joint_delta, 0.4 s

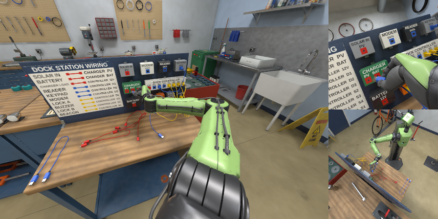R joints -4 83 113 -59 143, 565 -524 225, 90 -4 -44, 14 -92 36, 1, tips 18 38 123, 16 61 125, 7 45 63, -10 44 55. Torso joints 654. Base. Head -60 36. Camera 94 -76 546, 41 -70 -58, -86 -50 0

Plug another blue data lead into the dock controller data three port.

R544446500371451499t504538478i509459474m500499501r500500500 B500500500
